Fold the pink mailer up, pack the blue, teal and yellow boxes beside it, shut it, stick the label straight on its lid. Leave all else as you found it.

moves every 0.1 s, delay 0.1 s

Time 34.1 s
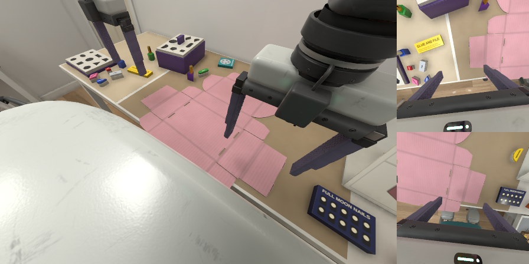C555 R528562282500600500581500441128e593507245 L439561360500600500581500441128e388511309 E536554

hold
R500498500 L500498500
R500494500e500494500 L500493500e500494500
R500487500e500487500 L500487500e500487500
R500481500e500481500 L500482500e500481500
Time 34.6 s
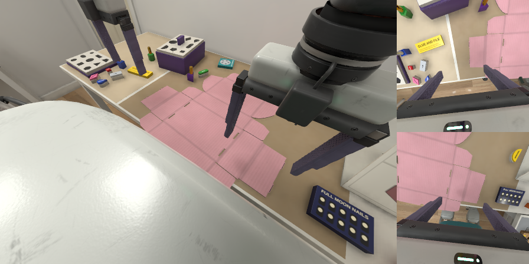C555 R528562282500600500581500441128e593507245 L439560360500600500581500441128e388511308 E536554

R500477500e500478500 L500477500e500478500
R500474500e499476500 L500474500e501475500
R500475500e499477500 L500475500e501476499
R500480500e500480500 L500480500e500480500
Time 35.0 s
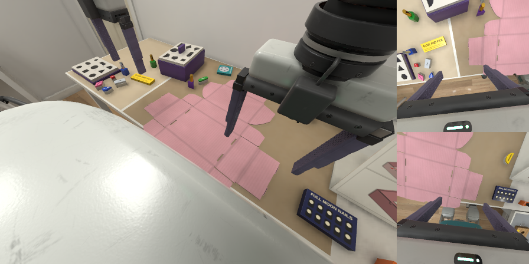C555 R528561282500600500581500441128e593507245 L439559360500600500581500441128e388511308 E536554

R500480500e500480500 L500480500e500480500
R500481500e500480500 L500481500e500480500
R500480500e500480500 L500480500e500480500
R500480500e500480500 L500480500e500481500
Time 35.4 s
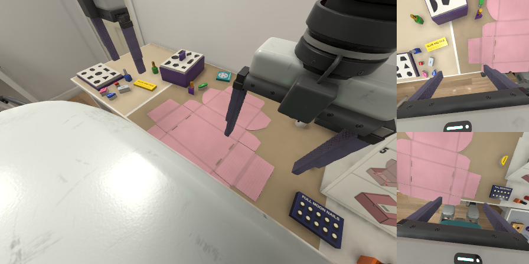C555 R528561282500600500581500441128e593507245 L439559360500600500581500441128e388510308 E536554

R500480500e500480500 L500481500e500481500
R500481500e500481500 L500482500e500481500
R500481500e500481500 L500481500e500481500
R500482500e500481500 L500481500e500481500
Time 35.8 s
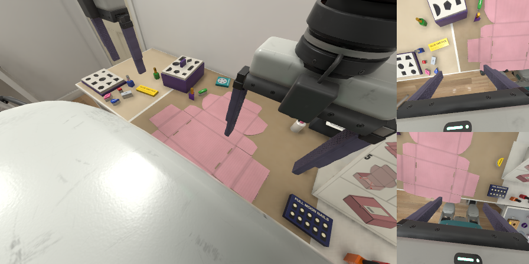C555 R528560282500600500581500441128e593507245 L439559360500600500581500441128e388510308 E536554

R500481500e500481500 L500481500e500481500
R500482500e500482500 L500482500e500482500
R500486500e501484501 L500485500e499484501
R500492500e501488501 L500492500e498490501
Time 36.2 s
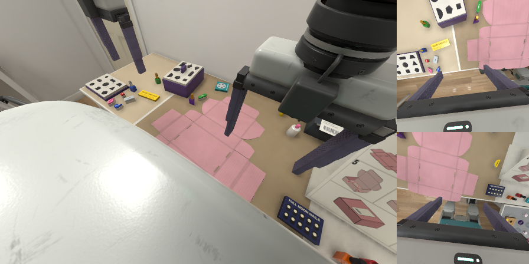C555 R528561282500600500581500441128e593507245 L439559360500600500581500441128e388510308 E536554

hold
hold
hold
hold
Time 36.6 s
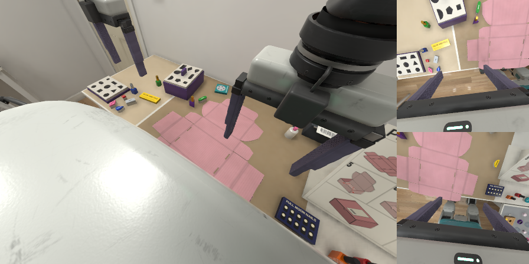C555 R528563282500600500581500441128e593507245 L439561360500600500581500441128e387511309 E536554

hold
B500500498
B500500492
B500500482
B500500472
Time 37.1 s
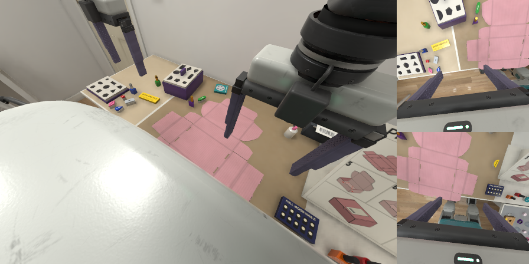C555 R528563282500600500581500441128e593507245 L439561360500600500581500441128e388511309 E536554

R501500500 L501499500 B500500462
B500500454
L501500500 B500500446
L501500500 B500500439
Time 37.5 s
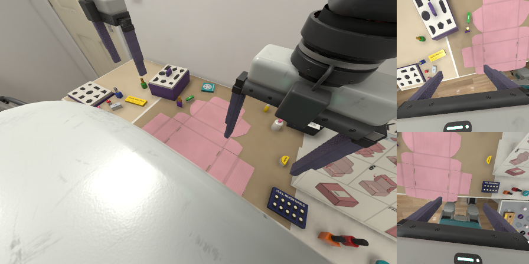C555 R528563282500600500581500441128e594507243 L439561360500600500581500441128e390510311 E536554

B500500432
R501500499 B500500428
L501500500 B500500424
B500500422
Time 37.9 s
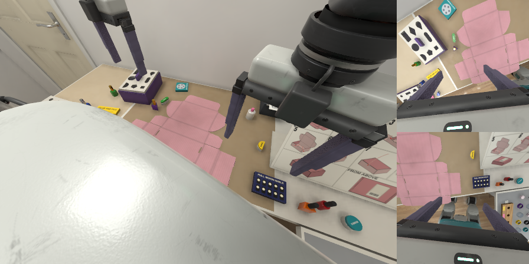C555 R529563282500600500581500441128e593507245 L440561360500600500581500441128e388510309 E536554

B500500421
B500500421
B500500423
B500500426
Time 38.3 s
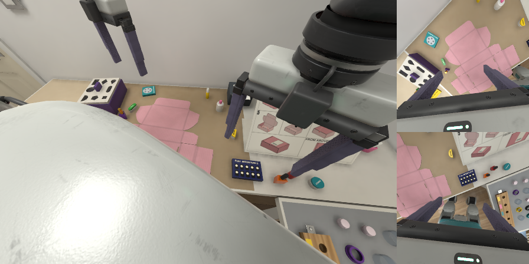C555 R529563282500600500581500441128e594507242 L440561360500600500581500441128e391510312 E536554

B500500429
B500500434
B500500441
B500500449
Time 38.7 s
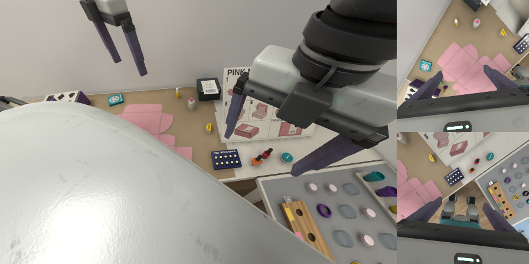C555 R529563282500600500581500441128e594507243 L440561360500600500581500441128e390510311 E536554

L499500500 B500500457
B500500465
R499500501 B500500475
L499500500 B500500485
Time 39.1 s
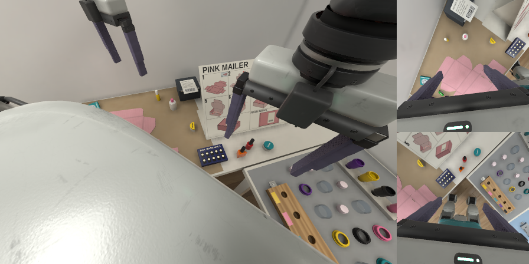C555 R529563282500600500581500441128e593507245 L440561360500600500581500441128e388510309 E536554

L498500500 B499500494
B492500499
B480500501
B466500501
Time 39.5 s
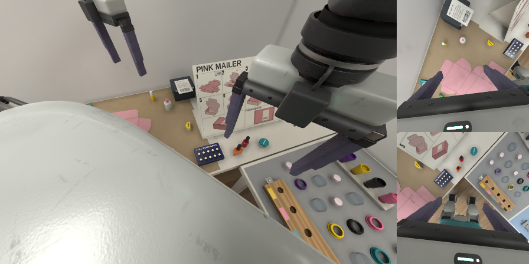C555 R528563282500600500581500441128e593507245 L439561360500600500581500441128e387511308 E536554

L499498498 B454500500
B445500499
R499499499 B440500499
B439500500
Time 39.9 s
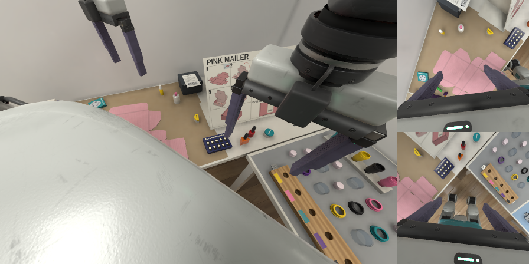C555 R528563282500600500581500441128e593507245 L439561360500600500581500441128e387510308 E536554

B440500500
B445500500
B452500500
B462500500
